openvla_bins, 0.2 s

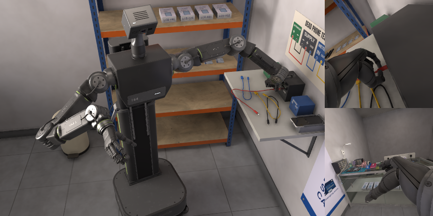R -111 149 1019, 81 58 5, -18 33 -93, 81, tips 13 -10 103, 18 89 104, 3 90 105, -11 90 102, -24 88 86. L 664 -109 1750, 25 75 61, 19 58 -79, 1, tips 14 -28 91, 19 -46 92, 6 -38 53, -9 -36 47, -18 -36 42. Base. Camera 1026, -4 -80 -60

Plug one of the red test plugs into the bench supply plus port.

128 128 128 128 128 128 255 128 128 128 128 128 128 128 128 128 128 128 128 128 128 128 128 128 128 128 128 128 0 129 126 127 128 130 126 128 128 128 128 128 128 128 128 128 128 128 128
